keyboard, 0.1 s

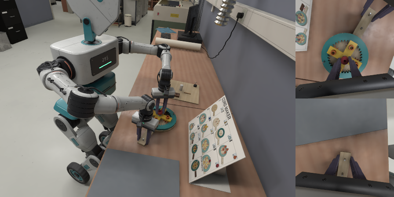R 31 714 595, 0 100 0, -89 0 46, 42. L 129 666 785, 0 100 0, -98 0 -18, 30. Base. Camera 730, 5 59 81, 100 -8 0

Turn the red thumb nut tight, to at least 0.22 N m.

R> x10 L> r2 z12
